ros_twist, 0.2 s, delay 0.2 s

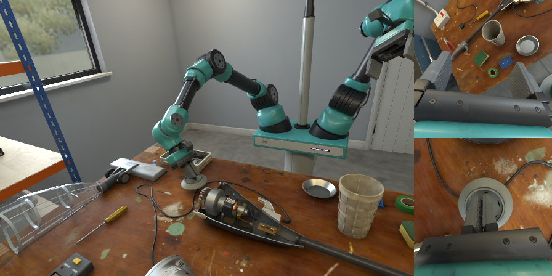R 745 -246 71, 8 57 -82, 99 -15 -1, 5. L 525 298 409, 75 -11 -66, -56 -64 -53, 94. Camera 1312 214 540, -76 -50 -41, -51 85 -11

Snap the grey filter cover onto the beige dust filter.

right_twist: {linear: {x: -0.012, y: 0.207, z: 0.144}, angular: {x: -0.05, y: -0.03, z: -0.11}}
right_gripper: {position: 0.000}
left_twist: {linear: {x: 0.000, y: 0.000, z: 0.000}, angular: {x: 0.00, y: 0.00, z: 0.00}}
left_gripper: {position: 0.094}
